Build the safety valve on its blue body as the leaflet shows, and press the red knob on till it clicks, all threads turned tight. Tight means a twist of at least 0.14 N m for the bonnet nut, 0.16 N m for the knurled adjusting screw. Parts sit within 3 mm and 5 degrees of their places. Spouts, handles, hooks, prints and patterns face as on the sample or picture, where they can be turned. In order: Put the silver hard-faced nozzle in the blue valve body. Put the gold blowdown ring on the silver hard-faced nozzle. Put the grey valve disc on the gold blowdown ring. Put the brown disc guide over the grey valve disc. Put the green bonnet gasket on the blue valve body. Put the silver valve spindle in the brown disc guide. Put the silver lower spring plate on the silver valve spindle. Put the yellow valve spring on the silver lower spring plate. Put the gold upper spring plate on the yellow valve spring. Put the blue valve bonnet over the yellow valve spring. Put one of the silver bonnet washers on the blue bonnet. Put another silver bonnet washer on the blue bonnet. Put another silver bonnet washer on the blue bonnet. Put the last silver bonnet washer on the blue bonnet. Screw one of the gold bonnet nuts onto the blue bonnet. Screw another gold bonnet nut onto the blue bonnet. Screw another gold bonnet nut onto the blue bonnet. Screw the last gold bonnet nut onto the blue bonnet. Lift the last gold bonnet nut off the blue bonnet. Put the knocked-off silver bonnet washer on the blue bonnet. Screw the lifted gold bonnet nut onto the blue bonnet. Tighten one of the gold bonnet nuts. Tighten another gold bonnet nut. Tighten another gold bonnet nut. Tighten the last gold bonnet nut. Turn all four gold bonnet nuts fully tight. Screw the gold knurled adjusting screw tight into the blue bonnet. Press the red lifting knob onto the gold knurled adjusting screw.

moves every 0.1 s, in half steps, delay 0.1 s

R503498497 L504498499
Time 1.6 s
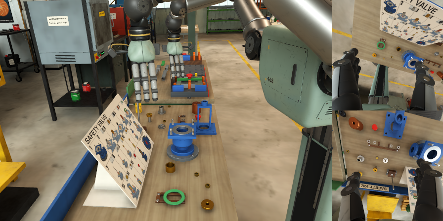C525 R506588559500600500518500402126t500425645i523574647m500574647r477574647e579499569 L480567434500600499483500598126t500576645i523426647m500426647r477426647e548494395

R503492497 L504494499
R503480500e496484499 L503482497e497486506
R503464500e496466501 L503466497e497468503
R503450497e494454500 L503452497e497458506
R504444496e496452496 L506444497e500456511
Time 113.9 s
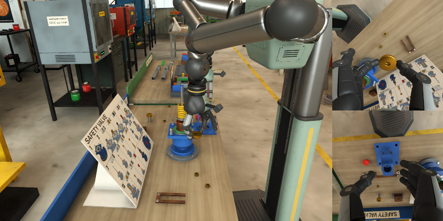C525 R543620552500600500491500400058t500461645i523537647m500537646r477537647e520510610 L520611447499600500427499432036t500528644i523421644m500474646r477422645e564514393

L478412601500504500500e442412578
L477418603e448428581
L477422606501502499500e455432586
L477426611501504499500e460432594
L476434610e463444597
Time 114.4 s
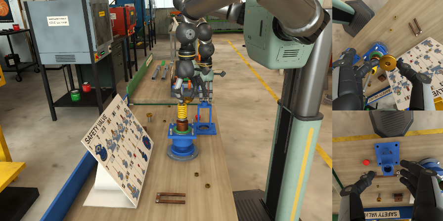C525 R543620552500600500491500400058t500461645i523537647m500537646r477537647e520509609 L514589474500600500425500434036t500528644i523422645m500474646r477422645e551493414

L477450606
L481470593
L489496563
L492512535501502501500
L497512511
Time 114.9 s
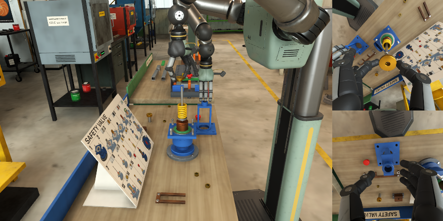C525 R543620553500600500491500400058t500461645i523537647m500537646r477537647e520509609 L509578500500600500424500435036t500528644i523422645m500474646r477422645e542484436

hold
L504498499
hold
L503498500
hold
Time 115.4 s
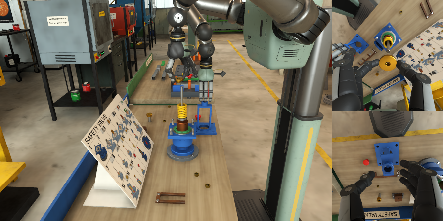C525 R543620552500600500491500400058t500461645i523537647m500537646r477537647e520509609 L508580501500600500423500436036t500528644i523422645m500474646r477422645e541485437

R499500499
R497500497
hold
hold
hold
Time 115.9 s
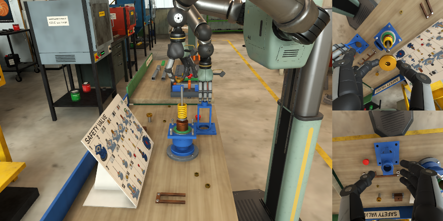C525 R542620552500600500491500400058t500461645i523537647m500537646r477537647e520509609 L508580501500600500423500436036t500528644i523422645m500474646r477422645e541485437

L504498499
L507500496
L507502493
L509502492
L511502492
L510502493
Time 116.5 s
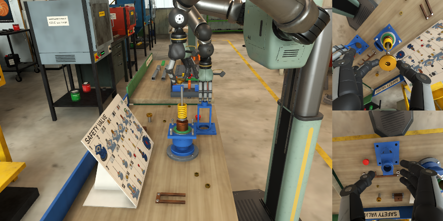C525 R542620552500600500491500400058t500461645i523537647m500537646r477537647e520509609 L510581500500600500423500436036t500528644i523422645m500474646r477422645e541486436

L510502493
L510504493
L510504493
L506506494
L503508497
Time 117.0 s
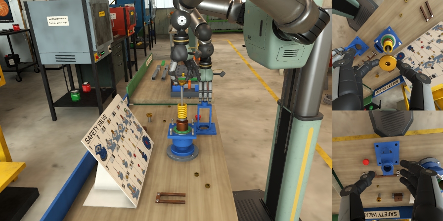C525 R542620552500600500491500400058t500461645i523537647m500537646r477537647e520509609 L511582498500600500423500436036t500528644i523422645m500474646r477422645e541487434

L504508499
L503508500
L503510500
L503508500
hold
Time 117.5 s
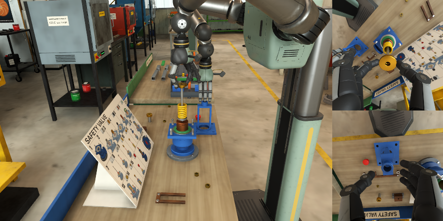C525 R542620552500600500491500400058t500461645i523537647m500537646r477537647e520509609 L512585498500600500423500436036t500528644i523422645m500474646r477422645e541488433

hold
hold
L503514500e494504506
L501530499e490514507
L501544499e486524505
L501552499
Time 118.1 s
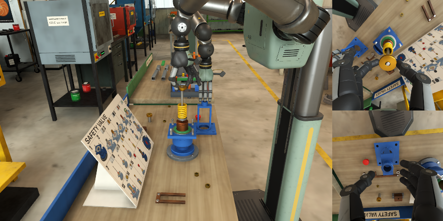C525 R542620552500600500491500400058t500461645i523537647m500537646r477537647e520509609 L512589498500600500423500436036t500528644i523422645m500474646r477422645e539490434

L503554500
L503554500
L504538499
L503522500
L503514500
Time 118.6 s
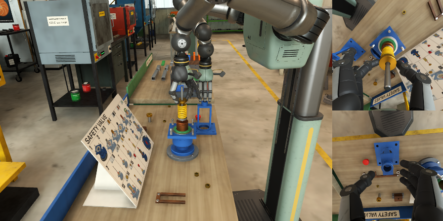C525 R542620552500600500491500400058t500461645i523537647m500537646r477537647e520509609 L511603498500600500423500436036t500528644i523422645m500474646r477422645e535498435

L503510500
L503506500
hold
hold
hold
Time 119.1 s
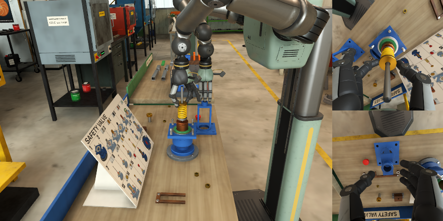C525 R542620552500600500491500400058t500461645i523537647m500537646r477537647e520509609 L511606498500600500423500436036t500528644i523422645m500474646r477422645e534500435

Lt500493499i500499499m500514497r500499500
Lt500504504i500492496m500499503r500492496
Lt500526505i500486492m500475505r500483491
Lt500541501i500481488m500461502r500483489
Lt500538498i500482487m500458497r500487491
Lt500526496i500488491m500474496r500490492
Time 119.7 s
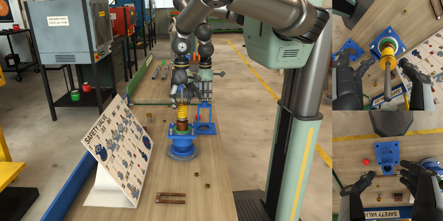C525 R542620552500600500491500400058t500461645i523537647m500537646r477537647e520509609 L511605498500600500423500436075t500547650i523410638m500454651r477408638e534500435

Lt500513497m500485497r500492494
Lt500507498
Lt500505498
Lt500505498
R503508500t500504500i500496500m500497500r500496500 L504494496t500499499m500504500
